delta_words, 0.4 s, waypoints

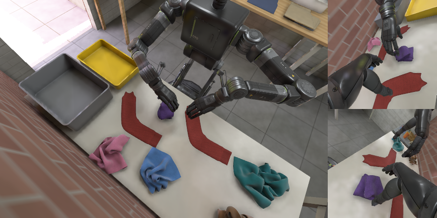R 75 781 411, 2 100 -1, 87 -2 -49, 96, tips 15 -8 124, 21 102 125, 4 102 126, -13 103 121, -28 101 104. L 223 710 335, 0 100 0, 97 0 23, 89, tips 15 5 124, 21 -99 125, 3 -99 125, -12 -99 122, -27 -99 105. Base. Camera 892, 6 90 42, 100 -7 0

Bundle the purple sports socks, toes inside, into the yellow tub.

R down 18 near 2 ccw 10 open 1t501498500i500503500m500503500r500503500l500503499 L right 0 close 1t500500500i500500500m500500500l500499500 B500500500
